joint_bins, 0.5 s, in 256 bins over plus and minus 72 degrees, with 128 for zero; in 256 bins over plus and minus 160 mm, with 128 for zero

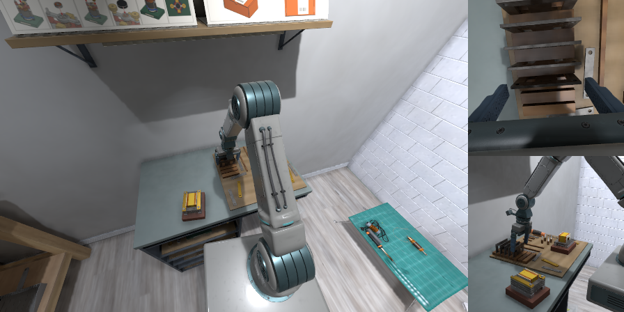R joints -6 39 2 106 -2 27 0, 589 74 77, 15 3 -99, 15 -99 0, 108. Torso joints 588. Base. Camera 2 137 749, 67 -11 -73, -17 -99 0

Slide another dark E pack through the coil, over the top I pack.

128 128 128 128 128 128 128 217 128 128 128 128
